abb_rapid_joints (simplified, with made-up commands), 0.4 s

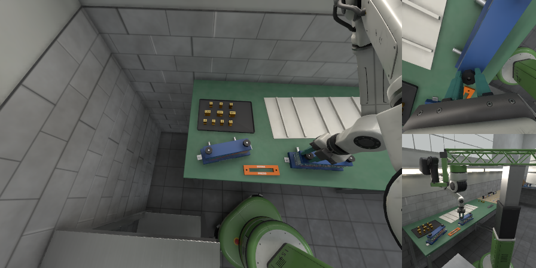R joints 45 94 136 119 -67 -49 100, 336 -289 943, 0 0 -100, -100 4 0, 29. Torso joints 594. Base. Head -37 66. Camera 490 159 1492, 33 -25 -91, -60 -80 0
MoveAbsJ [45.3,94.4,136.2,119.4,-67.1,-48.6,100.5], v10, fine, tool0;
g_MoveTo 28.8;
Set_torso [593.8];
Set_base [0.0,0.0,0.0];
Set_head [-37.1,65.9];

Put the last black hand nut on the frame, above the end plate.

MoveAbsJ [46.0,95.1,137.1,119.2,-67.9,-46.8,144.0], v10, fine, tool0;
g_MoveTo 39.8;
Set_torso [592.9];
Set_base [0.1,0.1,0.0];
